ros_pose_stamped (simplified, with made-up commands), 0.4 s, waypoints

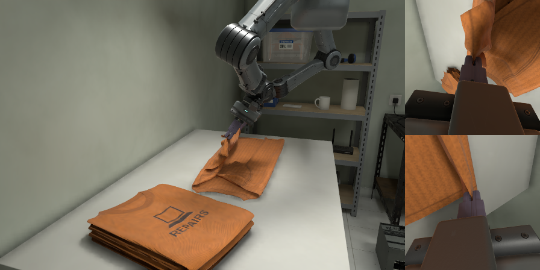R 331 -271 67, 55 0 -84, 84 0 55, 3. L 272 193 146, 48 31 -82, -86 -3 -51, 3. Base. Camera -10 1310 459, 31 -91 -26, -94 -33 1
right_pose: {position: {x: 0.3313, y: -0.2707, z: 0.0670}, orientation: {x: 0.679, y: 0.677, z: 0.201, w: 0.203}}
right_gripper: {position: 0.0034}
left_pose: {position: {x: 0.2721, y: 0.1926, z: 0.1457}, orientation: {x: -0.713, y: 0.634, z: -0.079, w: 0.290}}
left_gripper: {position: 0.0032}
base: {forward: 0.0000, left: 0.0000, turn_left: 0.000}

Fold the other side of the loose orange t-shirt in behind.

right_pose: {position: {x: 0.3508, y: -0.2699, z: 0.0753}, orientation: {x: 0.686, y: 0.684, z: 0.173, w: 0.175}}
right_gripper: {position: 0.0015}
left_pose: {position: {x: 0.3170, y: 0.1932, z: 0.1714}, orientation: {x: -0.672, y: 0.687, z: -0.064, w: 0.268}}
left_gripper: {position: 0.0000}
base: {forward: 0.0000, left: 0.0001, turn_left: 0.000}
